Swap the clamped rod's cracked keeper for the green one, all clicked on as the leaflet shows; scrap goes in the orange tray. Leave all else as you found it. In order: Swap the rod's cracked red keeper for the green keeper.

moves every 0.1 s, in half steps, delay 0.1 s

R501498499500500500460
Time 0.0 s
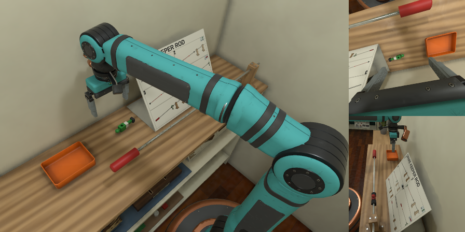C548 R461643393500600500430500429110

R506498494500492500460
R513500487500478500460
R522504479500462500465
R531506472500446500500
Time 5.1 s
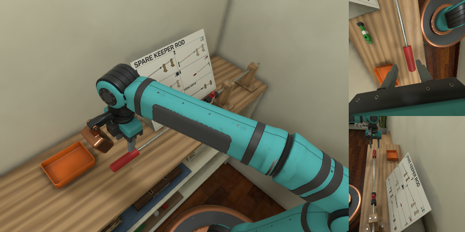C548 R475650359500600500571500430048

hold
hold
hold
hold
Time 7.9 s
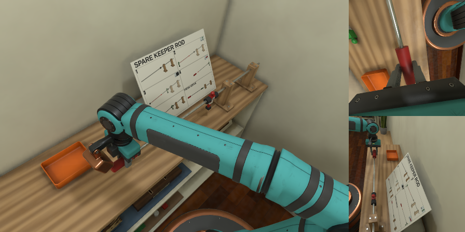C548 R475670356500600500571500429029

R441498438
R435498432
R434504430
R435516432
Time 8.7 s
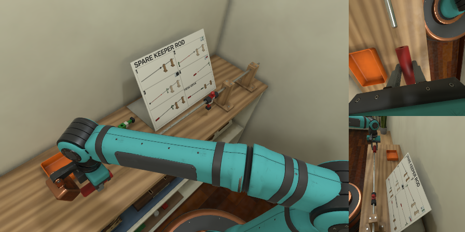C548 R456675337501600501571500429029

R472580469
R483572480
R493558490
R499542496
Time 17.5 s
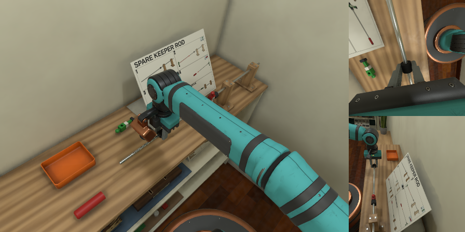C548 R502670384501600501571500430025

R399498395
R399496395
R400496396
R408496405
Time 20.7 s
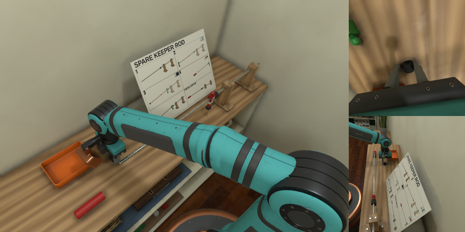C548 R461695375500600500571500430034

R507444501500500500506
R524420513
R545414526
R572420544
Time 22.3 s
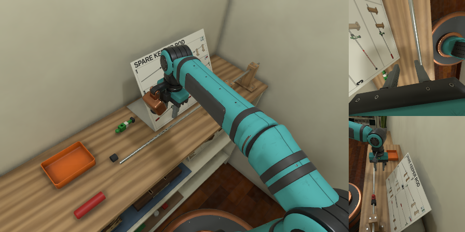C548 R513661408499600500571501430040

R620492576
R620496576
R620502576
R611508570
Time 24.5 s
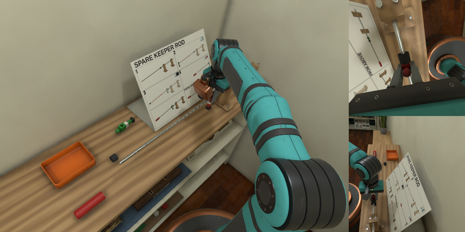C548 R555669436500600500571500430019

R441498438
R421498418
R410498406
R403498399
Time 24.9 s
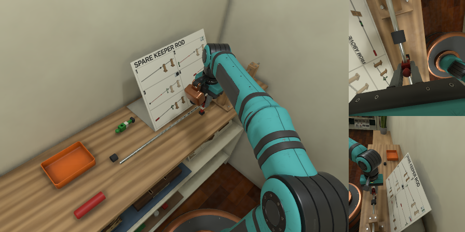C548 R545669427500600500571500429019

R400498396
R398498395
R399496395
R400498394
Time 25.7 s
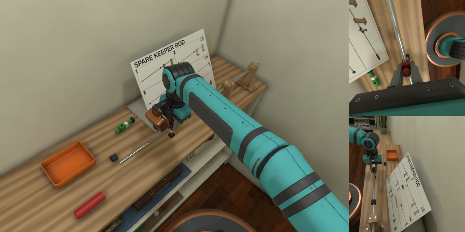C548 R512669394501600500571500429019

R400498396
R400498396
R399498395
R399496395
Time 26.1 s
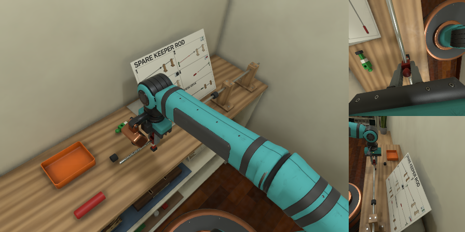C548 R496669377501600501571500430019

R400496396
R404496401
R408498405
R415498412
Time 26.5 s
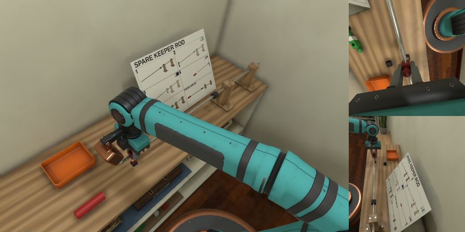C548 R480669361501600501571500430019

R423496422500500500500
R424494443503500497500
R421490469509500492500
R408486507517500483500
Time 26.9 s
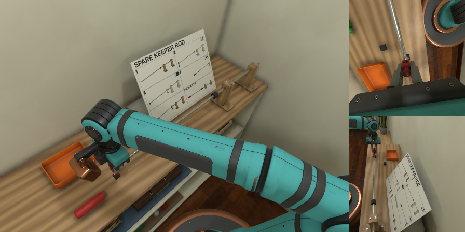C548 R467669349501600502571500430019

R397484538524500476500
R388488560530500470500
R387496570534500466500
R387508573535500468500
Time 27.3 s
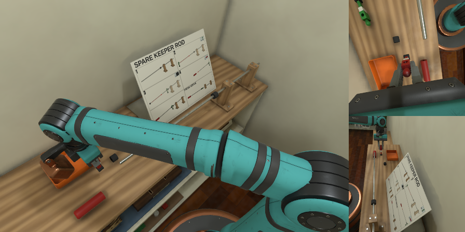C548 R450667355515598514571499429019

R392516570535500468500
R409518559530500473500
R431516547523500477500
R460510528
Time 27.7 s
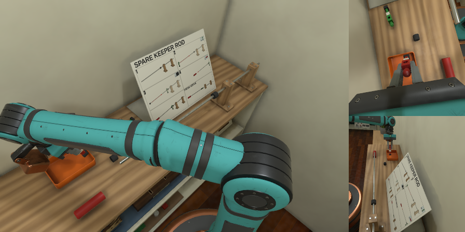C548 R433670366532590531571500429019

R482504516507498493500
hold
hold
R501498499501500501500
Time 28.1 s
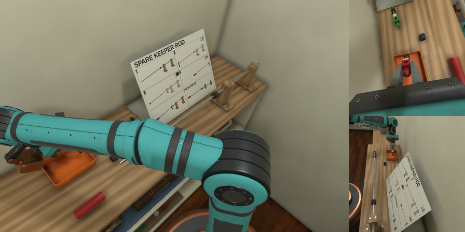C548 R429671369536587535571500430019

hold
R503496500
hold
hold
hold
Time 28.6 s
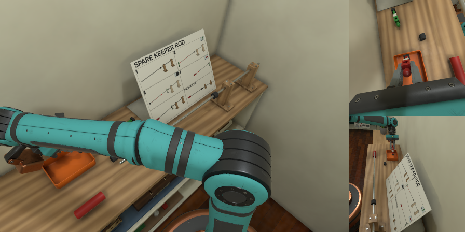C548 R429671369535587536571500430019

R504496501
hold
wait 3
R500520500500500500509
R499540499
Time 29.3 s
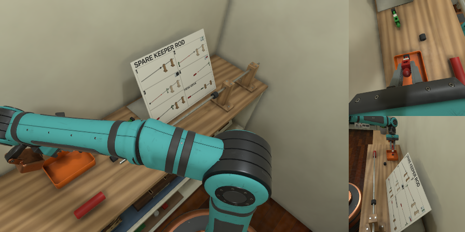C548 R429670369535587536571500430019

R494558497
R492562491
R483554483
R476546473
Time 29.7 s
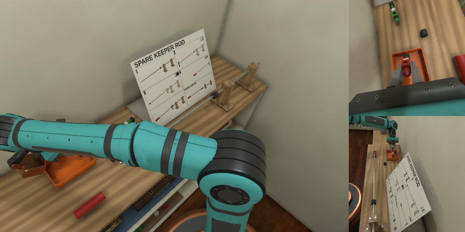C548 R428678369535586536571500429020

R473542470
R473544470
R479546476
R485544482499500501514
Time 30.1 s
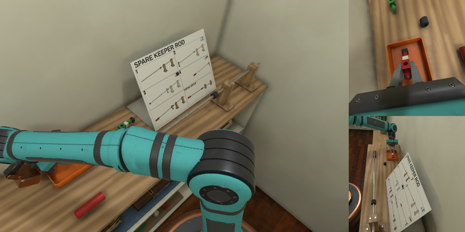C548 R424686365536586536571500430020

R490532487
hold
hold
hold
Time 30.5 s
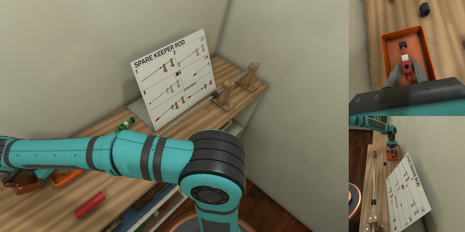C548 R422692362535586536571500430034

hold
hold
R499472496
R497448494500500500504
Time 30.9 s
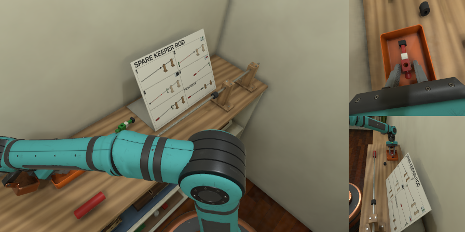C548 R422692362535587536571500430034

R507432507
R527434530499498501500
R556450560499494501500
R579466583499492501500
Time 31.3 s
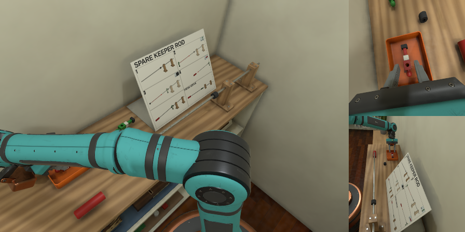C548 R421685362535587536571500430038

R593478599499492501500
R599486605499492501500
R599488607499492501500
R601490606500492500500
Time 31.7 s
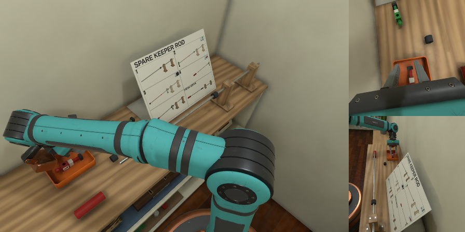C548 R435680377533588536574500433038

R601492605500492500500
R599496605500492500500
R594502599498492501500
R584512589
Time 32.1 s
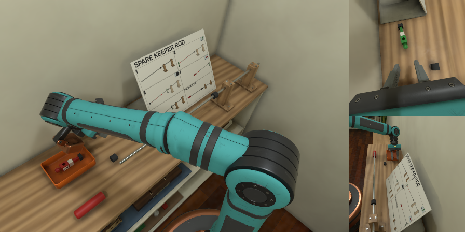C548 R451679395531588536577499436038

R564524569501496502500
R546534548
R525530526
R511516511500498500500
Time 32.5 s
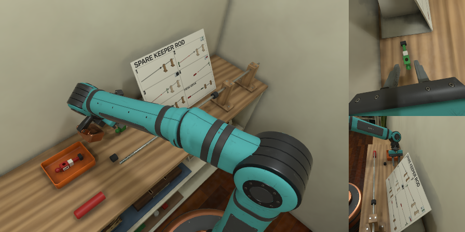C548 R463682407529588537579500438038

hold
hold
hold
hold
hold
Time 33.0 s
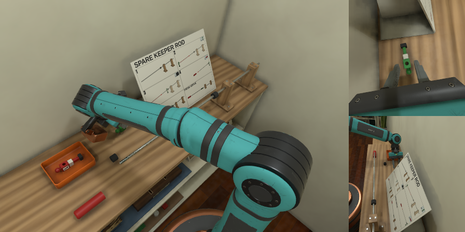C548 R464684409529588537579500439038

R502500499
R500500497
hold
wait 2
R504512502
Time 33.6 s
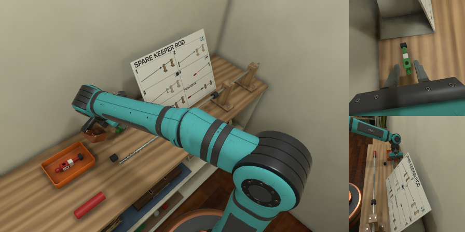C548 R464685408529588537579500439038

R504526505
R506536508
R506536508
R506532505
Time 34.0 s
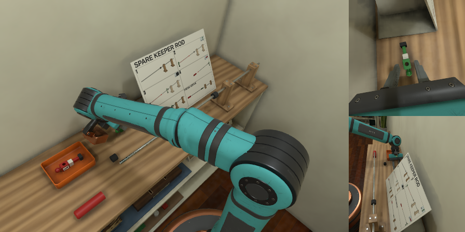C548 R464689409529588537579499439038

R508528504
R506520501
R504510502
hold
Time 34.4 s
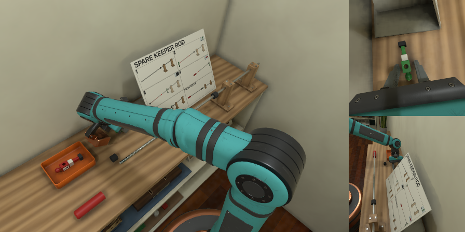C548 R465694410529588537579500439038

hold
hold
R502498499500500500462
hold
hold
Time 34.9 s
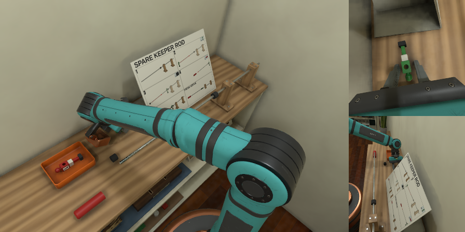C548 R465694410529588537579500439033

hold
R500492497501502502500
R497470490500506503500
R494448479498512504500
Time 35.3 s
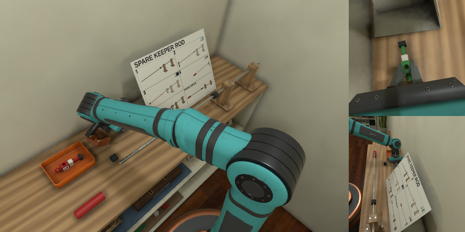C548 R465694410529588537579500439019

R494438467491526507500
R495444455486542514500
R496458450482556519500
R498468446481564524500
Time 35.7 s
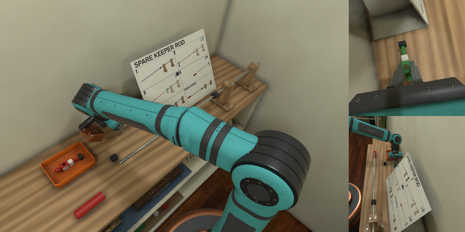C548 R464685405529592528568501427019

R499474446483566525500
R497476446485566528500
R496476447487566530500
R496476447488568530500
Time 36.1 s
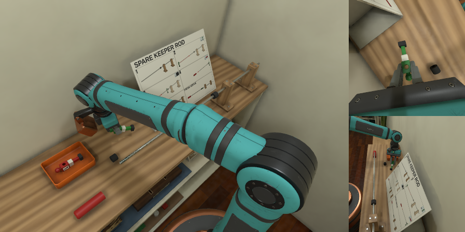C548 R463681396522597510537501407019

R496476450493568532500
R493476451496566532500
R495474453499566532500
R492474454503566532500
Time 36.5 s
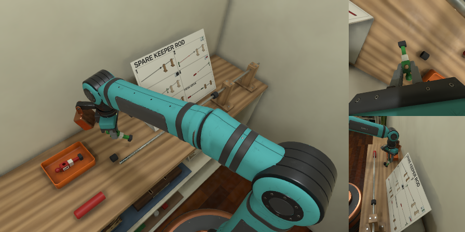C548 R462678389509600501504500400019

R494474456505566532500
R494476456509566531500
R496474458511566530500
R496474459514568529500
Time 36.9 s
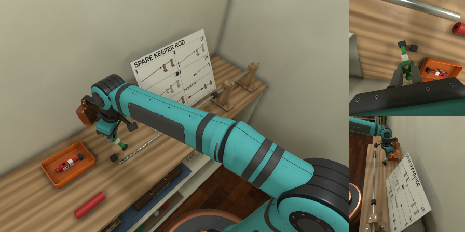C548 R461674381490599504463500407019

R498472461517568527500
R497472463519566526500
R498472462522566524500
R500472463524566521500
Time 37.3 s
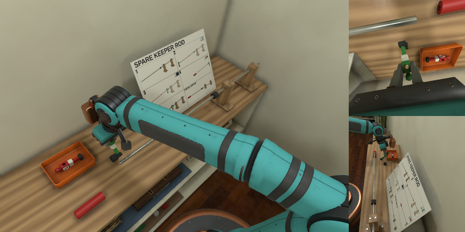C548 R460669375480596520431500428019

R502472463526566519500
R504472462528566517500
R505470463527566513500
R506470463530568511500
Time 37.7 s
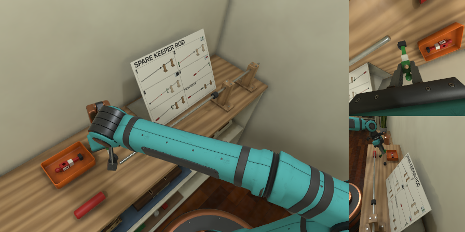C548 R460665369482589541409500458019

R508470464531568508500
R509470463532568505500
R512474462532568502500
R512480459532568499500
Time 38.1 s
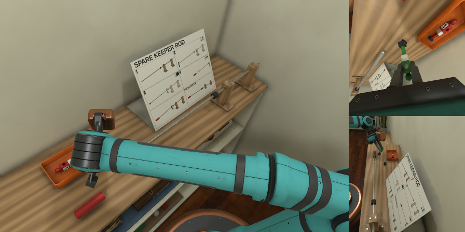C548 R461661363497580560400500495019

R514490458532568494500
R514502457529568491500
R516518454528568487500
R516530454527568486500
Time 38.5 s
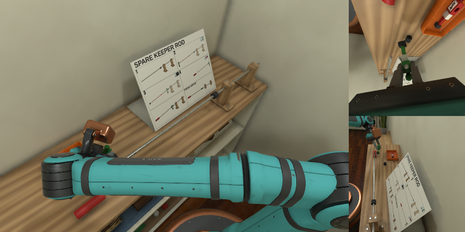C548 R463660357523568569405499532019

R518538457526566484500
R522540464523560484500
R530532484515546486500
R536522501509532488500
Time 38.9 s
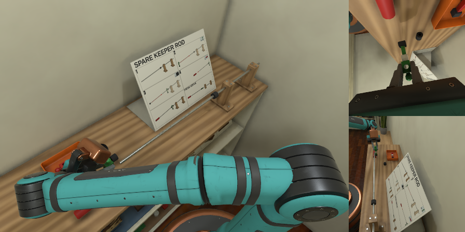C548 R466666350551555566422499562019

R529510510
R518504508
hold
R504500501500502500500
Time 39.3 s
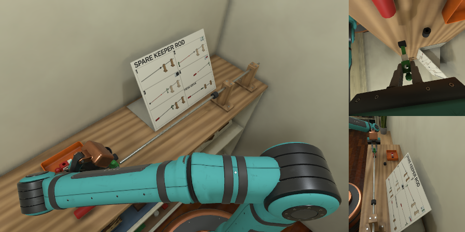C548 R470668351560552561428500570019

hold
hold
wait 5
R506498503
R508496506
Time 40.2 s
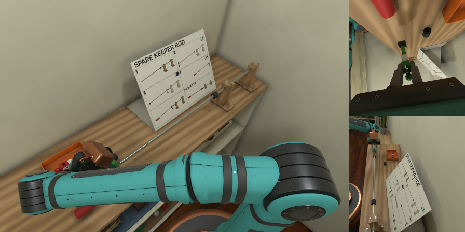C548 R470668351560552561429500570019

R511496509
R511496509
R511498509
R511498509
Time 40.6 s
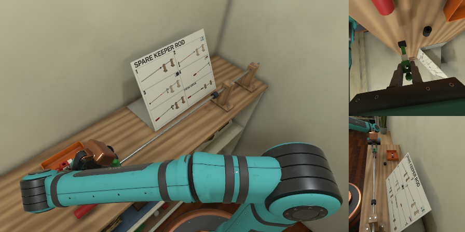C548 R471668352560552561429500570019

R511498509
hold
hold
hold
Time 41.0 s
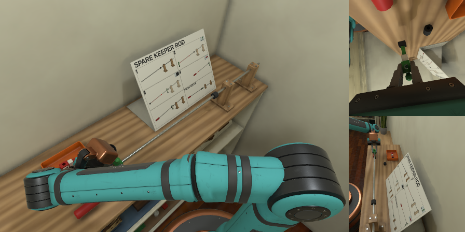C548 R472668353560552561429500571019

hold
R510498507500500500508
R518498516
R528498526
R532498530500500503500
